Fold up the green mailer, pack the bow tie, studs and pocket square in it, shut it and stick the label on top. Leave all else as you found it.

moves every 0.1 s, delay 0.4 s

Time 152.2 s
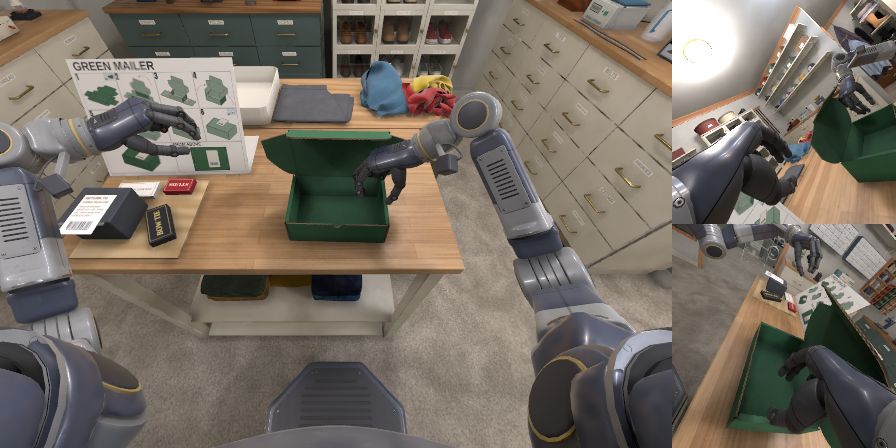C555 R522607344486599491407490535046t515516625i524577626m506578625r490541566l478539559e591602290 L424579354551574543436567462026t514473624i523433625m506433625r490460566l478461560e393606266 E500554

R520492503493515508500 L475495497487493510500
R519491505493515507500e506501491 L475495497488492511500
R518491507494515507500e506500493 L475494497488492511500
R517490508494514508500 L477495497488493510500
R515489509493515508500 L487497497493496507500
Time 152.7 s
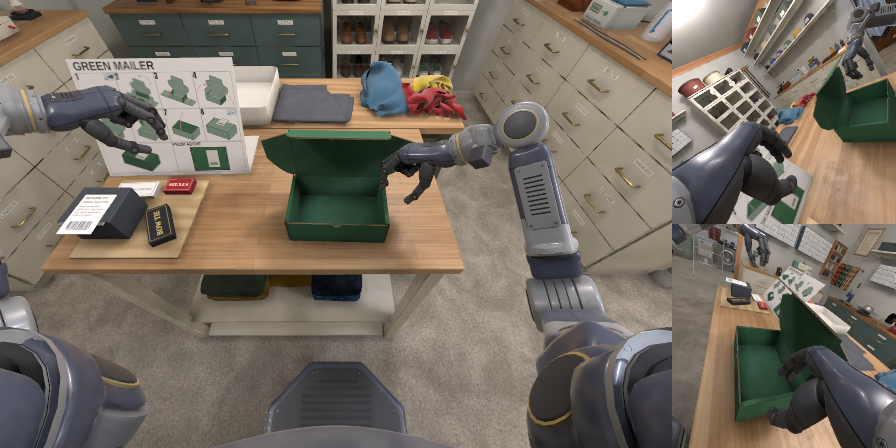C555 R534603344467593486423483562046t515516625i524577626m506578625r490541566l478539559e594607281 L409577352529591528433541438026t514473624i523433625m506433625r490460566l478461560e382590265 E500554

R514488510494515507500
R513488511494515507500 L500499499
R513488511494515508500 L500499499500500500500
R513488510494515508500
R512488510494515508500
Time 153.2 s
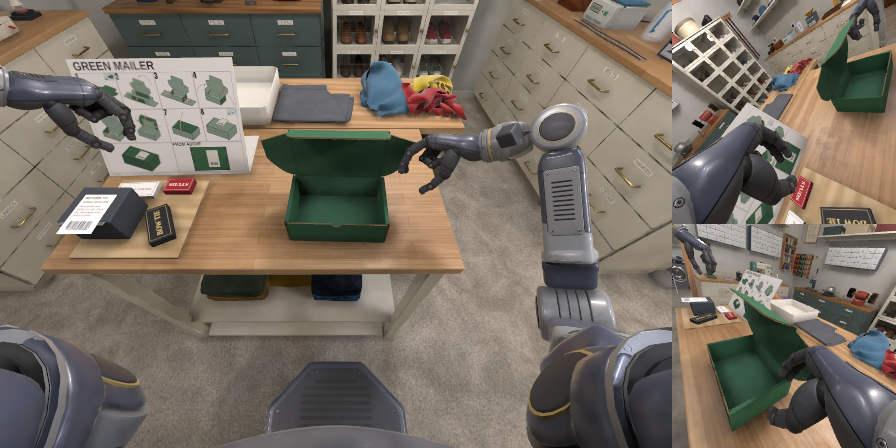C555 R542597349450585486447483583046t515516625i524577626m506578625r490541566l478539559e597608277 L396575350509599511436514424026t514473624i523433625m506433625r490460566l478461560e378575267 E500554

R511489512494515507500
R511490513493515507500
R510492514493515508500e503496502
R508493515494515508500
R506495516494515507500
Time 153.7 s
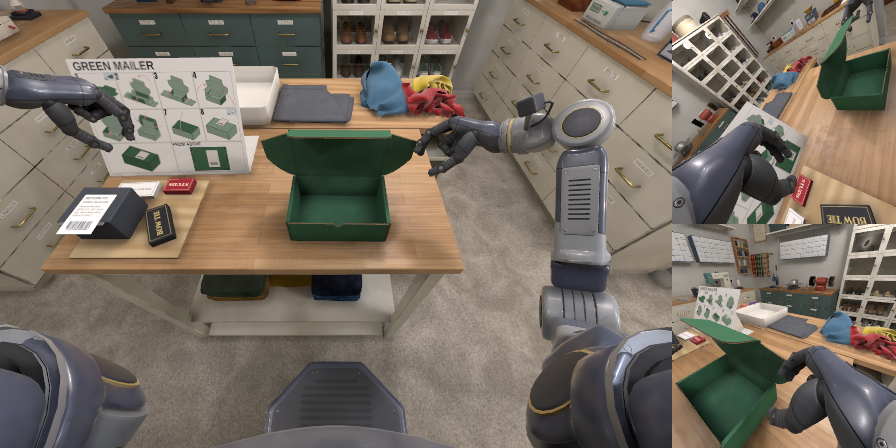C555 R549590355434575493476488596046t515516625i524577626m506578625r490541566l478539559e597608277 L396575350509599511436514424026t514473624i523433625m506433625r490460566l478461560e378575267 E500554

R503498516495514507500
R502499509497508505500
R501500502
hold
hold
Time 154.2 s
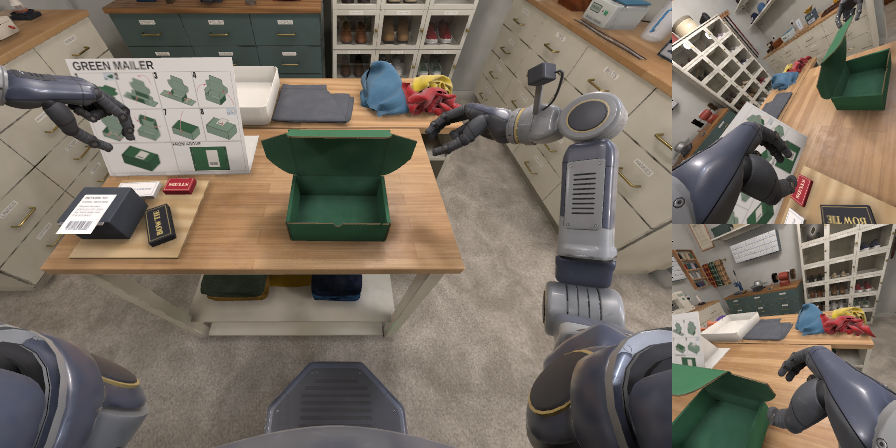C555 R553586365424565505506500600046t515516625i524577626m506578625r490541566l478539559e598606278 L396575350509599511436514424026t514473624i523433625m506433625r490460566l478461560e378575267 E500554

hold
hold
R501499498 L501500498
hold
R501499498
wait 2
